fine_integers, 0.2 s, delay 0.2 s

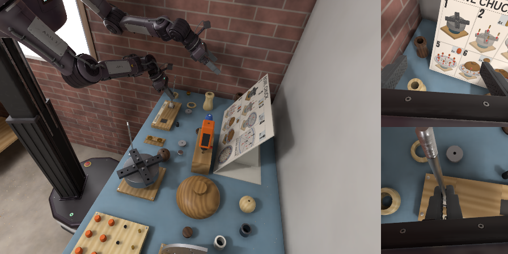R 531 95 79, 56 -12 -82, -12 -99 6, 5. L 713 19 297, 77 -7 -63, -8 -100 0, 110. Base. Camera 484 -788 680, 13 73 -67, 99 -11 8
53098,9494,7933,29056,-1542,8980,503,71339,1851,29691,28005,-1173,13367,11000,0,0,0

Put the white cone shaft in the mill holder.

53412,9599,7950,29062,-1573,9159,0,71343,1850,29694,28009,-1177,13368,11000,1,18,4
